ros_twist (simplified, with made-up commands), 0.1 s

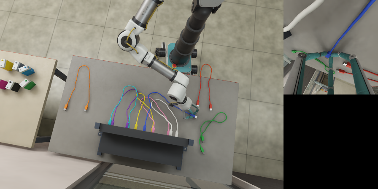R 586 -11 13, 29 51 -81, -89 46 -3, 7, tips 0 -20 198, 6 2 198, -4 2 197. Base. Camera 713 -332 1218, -20 -1 -98, -3 100 0

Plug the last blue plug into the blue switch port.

twist: {linear: {x: -0.001, y: -0.001, z: 0.098}, angular: {x: 0.00, y: 0.00, z: 0.00}}
gripper: {position: 0.008}
thumb: {thumb_x: 0.000, thumb_y: 0.000, thumb_z: 0.000}
index: {index_x: 0.000, index_y: 0.000, index_z: 0.000}
middle: {middle_x: 0.000, middle_y: 0.000, middle_z: 0.000}
cmd_vel: {linear: {x: 0.000, y: 0.000}, angular: {z: 0.00}}
